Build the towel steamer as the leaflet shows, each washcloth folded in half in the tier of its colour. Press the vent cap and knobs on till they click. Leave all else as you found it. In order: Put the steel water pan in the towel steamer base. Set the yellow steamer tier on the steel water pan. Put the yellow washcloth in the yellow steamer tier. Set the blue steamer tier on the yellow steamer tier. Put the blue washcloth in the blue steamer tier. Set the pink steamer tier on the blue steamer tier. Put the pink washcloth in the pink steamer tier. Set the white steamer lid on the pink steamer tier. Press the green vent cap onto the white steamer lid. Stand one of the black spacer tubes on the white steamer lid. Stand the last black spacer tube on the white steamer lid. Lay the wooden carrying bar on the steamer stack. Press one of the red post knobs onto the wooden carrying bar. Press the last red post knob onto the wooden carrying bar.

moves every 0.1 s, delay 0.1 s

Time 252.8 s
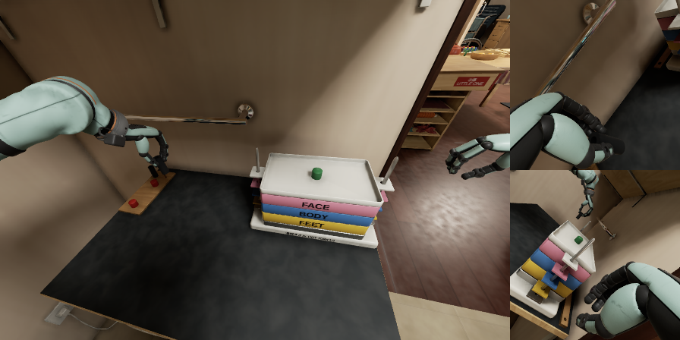C540 R605571325468594513416465542014t513526605i518553605m503553605e621559245 L437565345500600500460500408011t513473604i518450605m504448605e377533270 E514524

L528477486500503500500e511498517
L530479489500503500500e513501521
L532481492500503499500e517504526
L534484496500503499500t500491498i500504499
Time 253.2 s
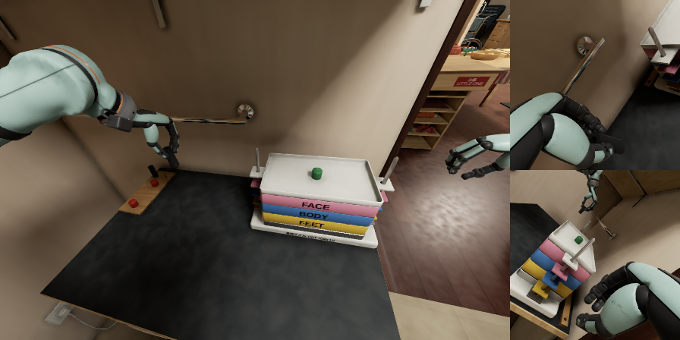C540 R605571325468594513416465542014t513526605i518553605m503553605e621559245 L449556339499600500456500410011t513473604i518450605m504448605e381532276 E514524

L536487499t500490497
L536489500500502500500t500493498i500503499m500504498
L536489501500503500500
L536489501500503500500
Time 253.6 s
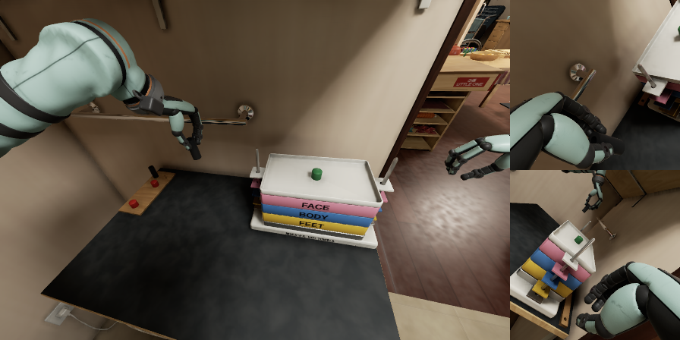C540 R605572325468594513416465542014t513526605i518553605m503553605e620559245 L465551339500600500453499412012t513473604i518450605m503448605e391533288 E514524

L536489501500502500500
L536489501500502499500
L536491501501503499500
L535496504501503500500
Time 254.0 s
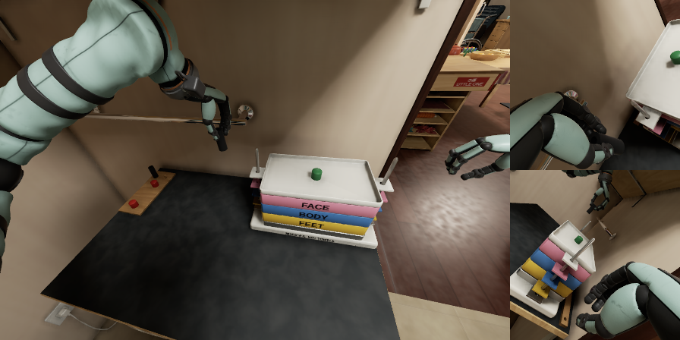C540 R605571325468594513416465542014t513526605i518553605m503553605e620559245 L481546340500600499450499413012t513474604i518450605m503448605e404531298 E514524

L534500506500504500500
L527503507500504499500t500491498i500504499
L518504505501503499500t500490497i500505499
L508502502i500504499
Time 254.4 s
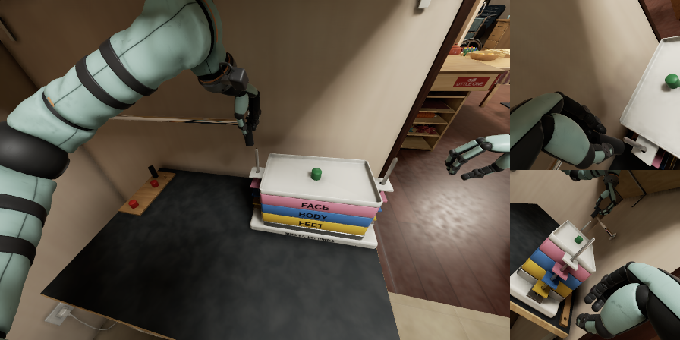C540 R605572325468594513416465542014t513526605i518553605m503553605e620559245 L496547342499600499445499416012t513474604i518450605m503448605e417532304 E514524

Lt500493498
hold
hold
hold
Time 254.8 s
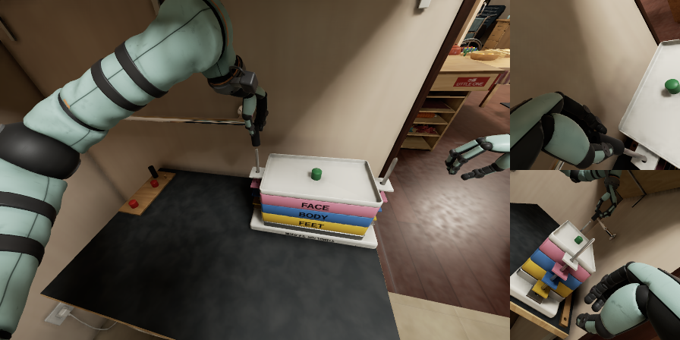C540 R605571325468594513416465542014t513526605i518553605m503553605e620559245 L498547343500600500444499417012t513473604i518450605m503448605e419532305 E514524

hold
L498499499
L497499499
hold
hold
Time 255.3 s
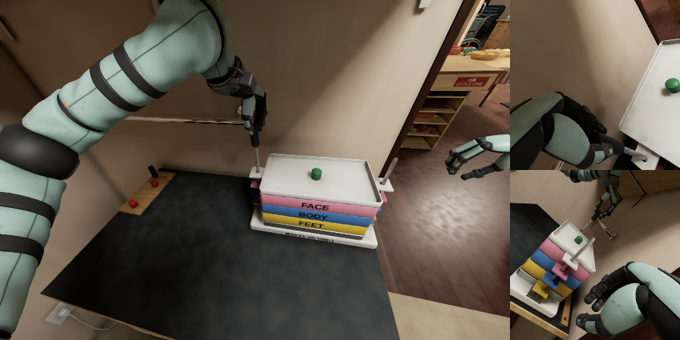C540 R605571325468594513416465542014t513526605i518553605m503553605e620559245 L498548343500600500444500417012t513473604i518450605m503448605e419532305 E514524

hold
L500499499500500501500
L500501499501500502500
L501502498501500503500
L501502498501500504500
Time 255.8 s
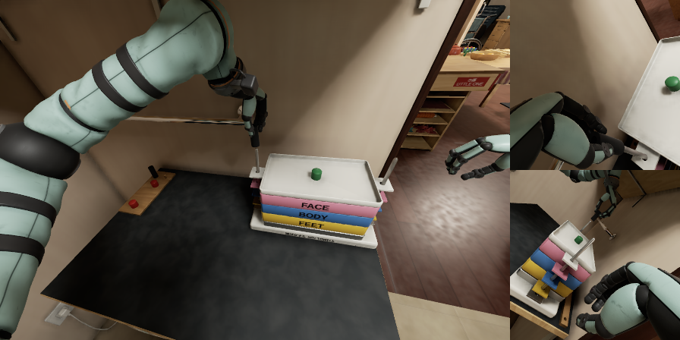C540 R605571325468594513416465542014t513526605i518553605m503553605e620559245 L498548343498600500444499417012t513473604i518450605m503448605e419532305 E514524

L501502498501500504500
L500503498
L499504498
L498505499
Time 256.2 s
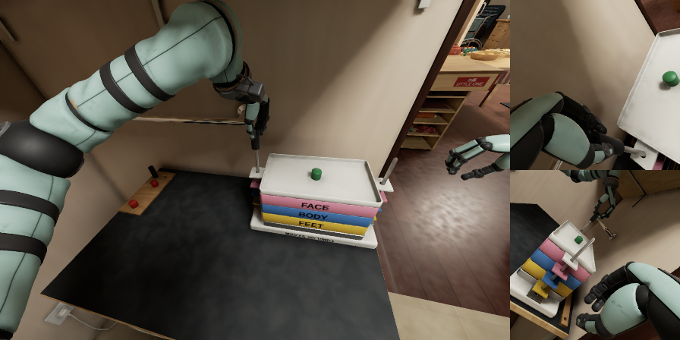C540 R605572325468594513416465542014t513526605i518553605m503553605e620559245 L498550343493600501444497417012t513473604i518450605m503448605e420532305 E514524

L498505499
L499504499
L499504499
L499504499
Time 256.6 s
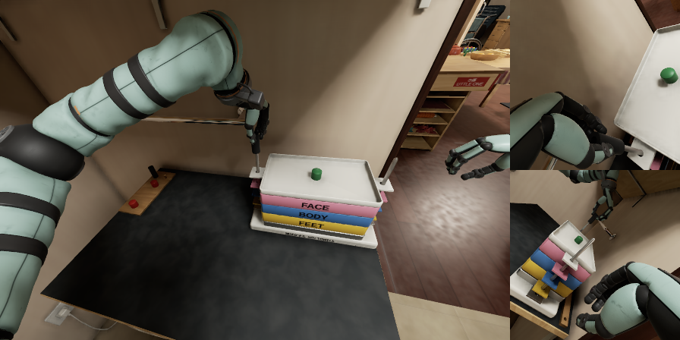C540 R605571325468594513416465542014t513526605i518553605m503553605e620559245 L498553343493600501444497417012t513473604i518450605m503448605e420533305 E514524

L499503499
hold
hold
hold
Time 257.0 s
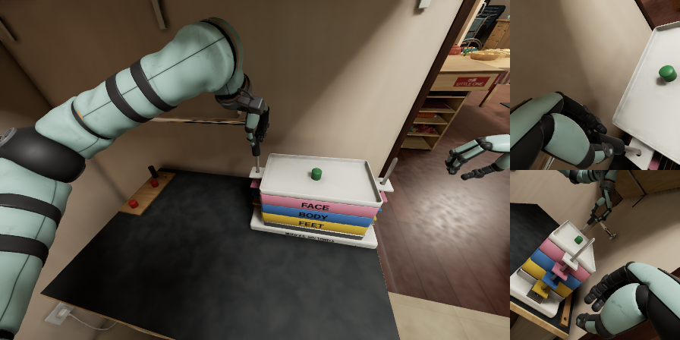C540 R605571325468594513416465542014t513526605i518553605m503553605e620559245 L498554343493600501444497417012t513473604i518450605m503448605e420534305 E514524

L499501499
L499505499
L499509499
L499512499
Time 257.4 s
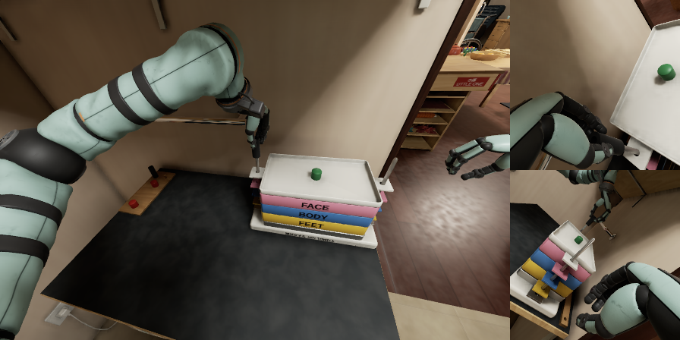C540 R605572325468594513416465542014t513526605i518553605m503553605e620559245 L498556343493600501444497417012t513473604i518450605m503448605e419535305 E514524

L499513499
L499513499
L499514499
L499513499
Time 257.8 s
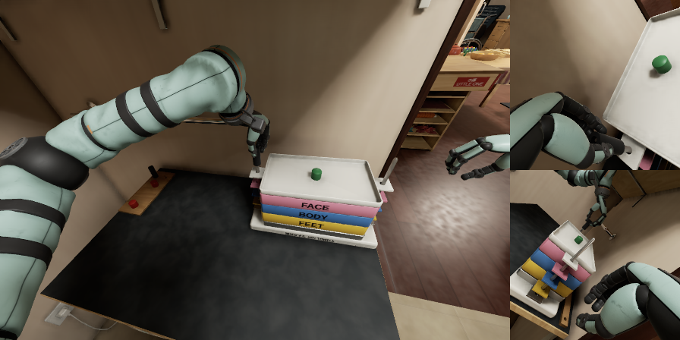C540 R605571325468594513416465542014t513526605i518553605m503553605e620559245 L498563343493600501444497417012t513473604i518450605m503448605e418538306 E514524

L499510499
L499506499
L499502499
hold
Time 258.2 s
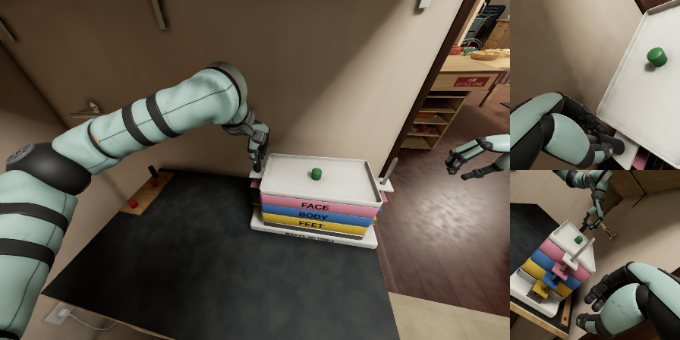C540 R605571325468594513416465542014t513526605i518553605m503553605e620559245 L498567343493600501444497417012t513473604i518450605m503448605e418541306 E514524

hold
L499499499
L499500499
L499501499
L499501499
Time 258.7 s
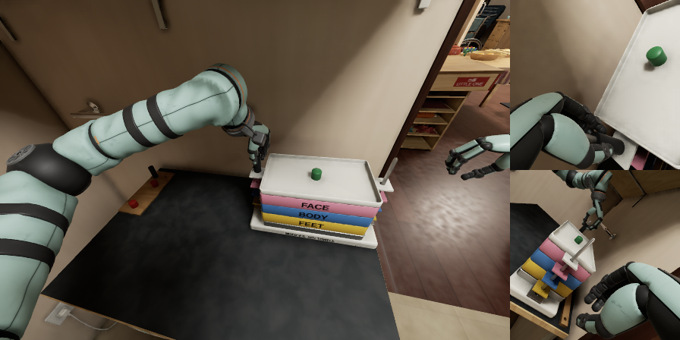C540 R605572325468594513416465542014t513526605i518553605m503553605e620559245 L498568343493600501444497417012t513473604i518450605m503448605e418541306 E514524

L499501499
L499501499
L499501499
L499501499
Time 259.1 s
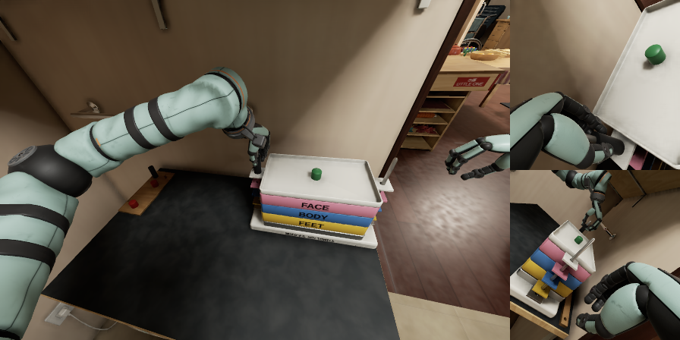C540 R605571325468594513416465542014t513526605i518553605m503553605e620559245 L498569343493600501444497417012t513473604i518450605m503448605e417542306 E514524

L499502499t500492498
L499502499t500490497m500505498
L499498499t501489496i499505498
hold
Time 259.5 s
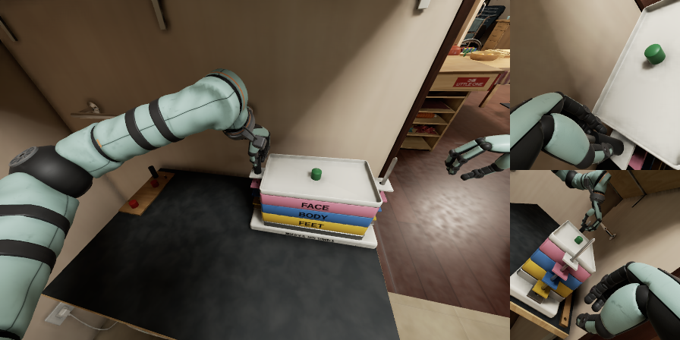C540 R605572325468594513416465542014t513526605i518553605m503553605e620559245 L498569343493600501444497417011t513473604i518450605m503448604e417543306 E514524

hold
Lt500489497
hold
hold
Lt500494498i500503499m500503499
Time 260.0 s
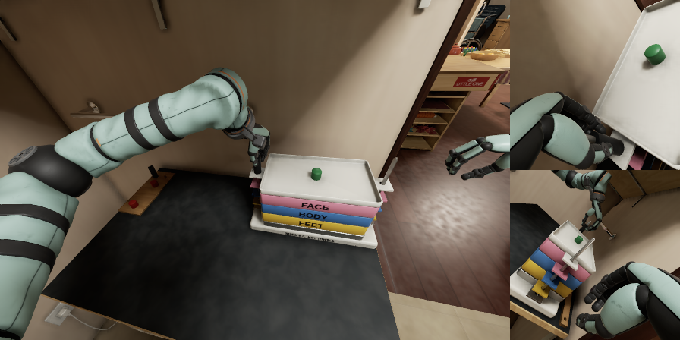C540 R605571325468594513416465542014t513526605i518553605m503553605e620559245 L498569343493600501444497417012t513473604i518450605m503448605e417542306 E514524

Lt500499500i500501500m500501500
Lt500501500i500499500m500499500
Lt500501500i500498500m500498500
Lt500502500i500498500m500498500
Lt500502500i500497500m500497500
Lt500508500i500491500m500493500
